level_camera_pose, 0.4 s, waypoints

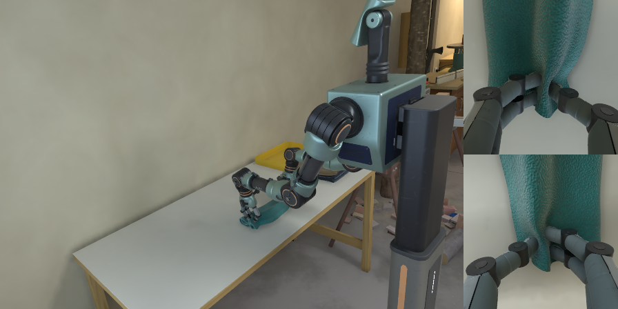R 181 834 1511, -24 96 -13, -67 -6 74, 6, tips 0 -10 144, 12 11 147, -12 15 145. L 8 836 1366, 11 98 17, 69 5 -72, 6, tips 0 16 144, 12 -6 146, -12 -8 145. Base. Camera 876, -4 35 94, 99 10 0
R545708628476596487433494574006t500500500i500500500m500500500 L502709591511598517569505428006t500500500i500500500m500500500 B500500500

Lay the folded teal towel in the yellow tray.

R537674644474596490423486563000t500529482i500474486m500479491 L502674601508594534581513443000t500472484i500526486m500521489
